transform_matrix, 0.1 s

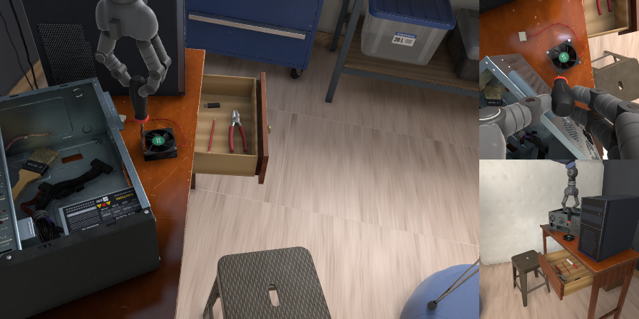R 785 -803 917, 0 3 -100, -63 77 2, 22, tips 0 -20 174, 15 24 176, -15 25 177. Camera 1034 -144 1470, -42 -51 -75, -82 56 8
matrix: -0.773 -0.634 0.001 0.785 -0.634 0.773 0.032 -0.803 -0.021 0.025 -0.999 0.917; gripper: 0.022; thumb: 0.000 -0.020 0.174; index: 0.015 0.024 0.176; middle: -0.015 0.025 0.177

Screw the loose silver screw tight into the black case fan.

matrix: -0.966 -0.258 0.010 0.781 -0.258 0.966 0.026 -0.806 -0.016 0.022 -1.000 0.900; gripper: 0.007; thumb: 0.000 0.008 0.160; index: 0.015 0.000 0.168; middle: -0.015 -0.001 0.167
